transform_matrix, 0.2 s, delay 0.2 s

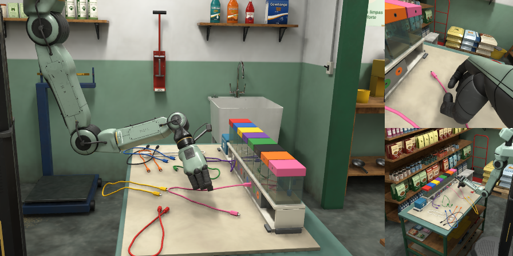R 559 -321 73, 39 -13 -91, -34 -94 -1, 4, tips 23 39 129, 24 74 131, 8 52 89, -14 48 80. Base. Camera 31 -1440 595, 37 90 -24, 93 -37 2
matrix: 0.855 -0.342 0.390 0.559 -0.315 -0.940 -0.133 -0.321 0.413 -0.009 -0.911 0.073; gripper: 0.004; thumb: 0.023 0.039 0.129; index: 0.024 0.074 0.131; middle: 0.008 0.052 0.089; ring: -0.014 0.048 0.080
base: 0.000 0.000 0.000

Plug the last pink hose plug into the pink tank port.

matrix: 0.619 -0.720 0.314 0.567 -0.642 -0.694 -0.325 -0.344 0.452 -0.001 -0.892 0.055; gripper: 0.005
